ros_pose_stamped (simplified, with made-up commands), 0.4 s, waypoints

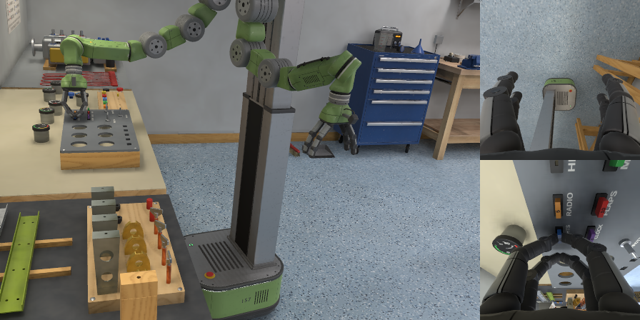R 657 -79 90, 5 34 -94, -99 13 -1, 0, tips 18 -8 146, 18 7 146, -18 4 145, -18 -5 145. L 2 633 168, 0 0 -100, 100 -3 0, 126, tips 18 74 147, 18 -74 147, -18 -74 147, -18 74 147. Base. Camera 844 1714 647, -42 -83 -37, -91 41 9
right_pose: {position: {x: 0.6574, y: -0.0786, z: 0.0895}, orientation: {x: -0.650, y: 0.740, z: 0.111, w: 0.133}}
right_gripper: {position: 0.0000}
right_thumb: {thumb_x: 0.0179, thumb_y: -0.0076, thumb_z: 0.1457}
right_index: {index_x: 0.0184, index_y: 0.0072, index_z: 0.1463}
right_middle: {middle_x: -0.0184, middle_y: 0.0045, middle_z: 0.1448}
right_ring: {ring_x: -0.0184, ring_y: -0.0045, ring_z: 0.1452}
left_pose: {position: {x: 0.0021, y: 0.6331, z: 0.1684}, orientation: {x: 0.716, y: 0.698, z: 0.002, w: 0.001}}
left_gripper: {position: 0.1261}
left_thumb: {thumb_x: 0.0184, thumb_y: 0.0740, thumb_z: 0.1466}
left_index: {index_x: 0.0184, index_y: -0.0741, index_z: 0.1465}
left_middle: {middle_x: -0.0184, middle_y: -0.0741, middle_z: 0.1465}
left_ring: {ring_x: -0.0184, ring_y: 0.0741, ring_z: 0.1465}
base: {forward: 0.0000, left: 0.0000, turn_left: 0.000}

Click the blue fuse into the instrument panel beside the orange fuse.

right_pose: {position: {x: 0.6561, y: -0.0789, z: 0.0850}, orientation: {x: -0.650, y: 0.740, z: 0.114, w: 0.132}}
right_thumb: {thumb_x: 0.0183, thumb_y: 0.0117, thumb_z: 0.1355}
right_index: {index_x: 0.0184, index_y: -0.0238, index_z: 0.1282}
right_middle: {middle_x: -0.0184, middle_y: -0.0217, middle_z: 0.1285}
right_ring: {ring_x: -0.0184, ring_y: 0.0225, ring_z: 0.1281}
left_pose: {position: {x: 0.0033, y: 0.6331, z: 0.1685}, orientation: {x: 0.716, y: 0.698, z: 0.001, w: 0.000}}
